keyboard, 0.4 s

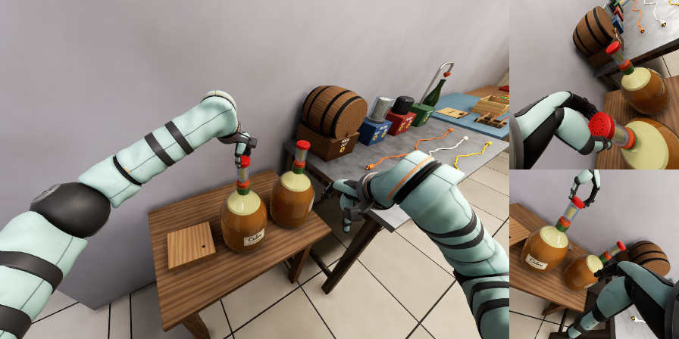R 197 345 276, 0 100 0, -17 0 99, 81, tips 13 -10 103, 18 89 104, 3 90 105. L -29 323 447, 0 100 0, -32 0 -95, 38, tips 11 -12 105, 19 -63 105, 4 -63 105. Base. Camera 1386, 1 63 78, 100 -2 0

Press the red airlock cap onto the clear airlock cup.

R> s1 L> f17 x15 middle -1 1 -1
